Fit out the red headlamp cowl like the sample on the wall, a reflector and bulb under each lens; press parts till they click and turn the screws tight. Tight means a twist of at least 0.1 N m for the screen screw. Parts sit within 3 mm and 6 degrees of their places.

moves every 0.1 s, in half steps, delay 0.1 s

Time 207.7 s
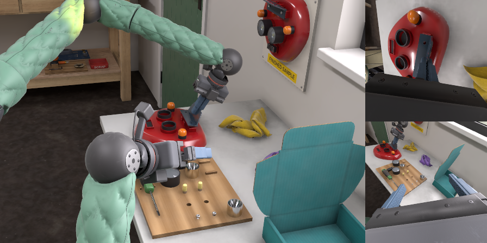C527 R506627459554543573583458463110e455706350 L520687625453588504588546515003e425602648

L496498498509500487500
L494498496511500485500
L494498496509500485500
L496498498505500492500
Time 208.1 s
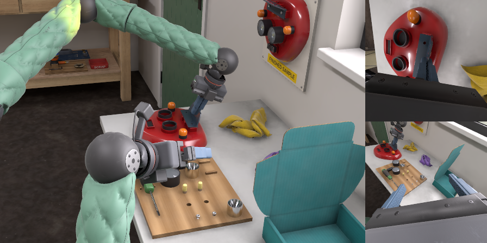C527 R506627459554542573583458463110e455706350 L519687625461592509591537518003e422602650

hold
L498498498
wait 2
L498498498500500500510
hold
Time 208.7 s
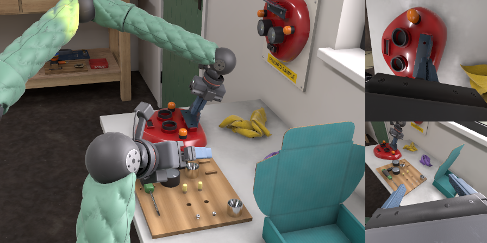C527 R506627459554543573583458463110e455706350 L519687624463592511592535518003e421602650

hold
hold
hold
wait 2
L504476500
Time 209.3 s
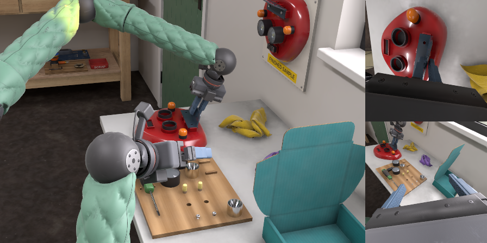C527 R506627459554543573583458463110e455706350 L519688624463592511592535518013e421602650

L512456497
L521434486502504496500
L524426474502512494500
L519448454501522492500
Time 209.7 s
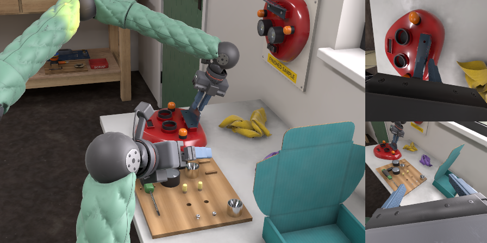C527 R506627459554543573583458463110e455706350 L522680624464593511593534517013e422599648

L508486441503530488512
L503502432505534486500
L501504432503534486500
L501502430503536486500
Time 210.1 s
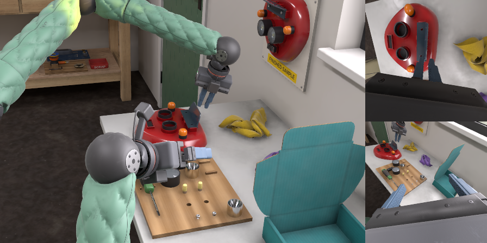C527 R506627459554543573583458463110e455706350 L525675612475595520597526499021e423594646

L501502430505536486500
L503500430505536486500
L502502428503536486500
L503502430503534486500
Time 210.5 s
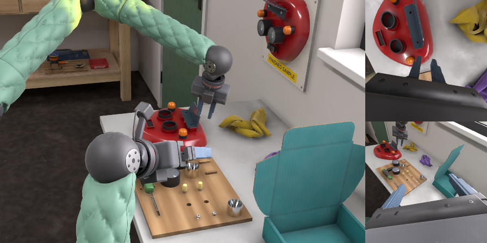C527 R506627459554543573583458463110e455706350 L526676597491596528595516473025e424591644

L503502430503534486500
L502502428503534486500
L502502428503536486500
L502500426503536486500
